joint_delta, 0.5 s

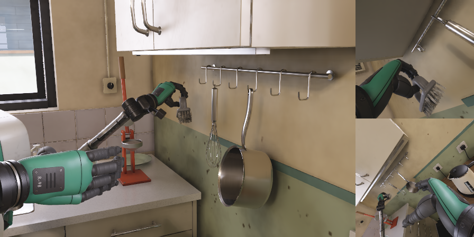R joints 51 63 50 136 -74 91 -66, 284 -244 1312, 36 93 -9, 93 -37 -5, 96, tips 15 -12 123, 21 106 124, 4 106 125, -13 107 122, -28 104 102. L joints 96 44 -45 83 2 -54 42, 738 364 1303, 82 41 -41, -43 -4 -90, 13, tips 16 -33 123, 23 -62 125, 6 -59 125, -10 -43 56, -22 -42 51. Torso joints 177. Camera 211 -820 1473, 39 90 -18, 92 -40 -1

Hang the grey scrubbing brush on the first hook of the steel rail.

R501501500500500500500500 L617417524445617443405487t500480493i499509497m499511495r500500500l501501500
